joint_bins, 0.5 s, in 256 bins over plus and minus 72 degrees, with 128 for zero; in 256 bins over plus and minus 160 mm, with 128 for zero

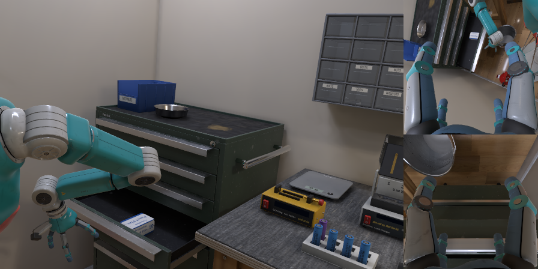R joints 49 55 -86 127 -151 92 -89, 334 -280 611, 29 -29 -91, 96 4 29, 126, tips 0 -73 123, 72 0 123, 0 72 123, -73 0 123. L joints 155 66 -97 108 150 -54 80, 323 15 1213, 20 -65 -74, -98 -21 -8, 126, tips 0 73 123, 73 0 123, 0 -73 123, -73 0 123. Torso joints 313. Camera -705 -499 1227, 96 -15 -23, -14 -99 9

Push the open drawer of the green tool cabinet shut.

131 138 131 119 134 113 116 255 128 128 128 128 128 128 128 128 128 128 128 128 128 128 128 128 128 128 128 255 128 128 128 128 128 128 128 128 128 128 128 128 128
